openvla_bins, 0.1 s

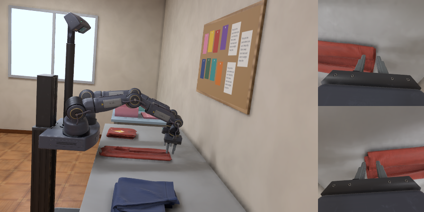R 73 305 1771, -19 93 32, -98 -16 -13, 30. L 64 279 1932, -16 99 -2, 98 16 13, 32. Base. Camera 642, 10 -98 -16

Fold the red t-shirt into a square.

128 132 130 128 128 128 88 126 131 129 128 128 126 84 128 128 128
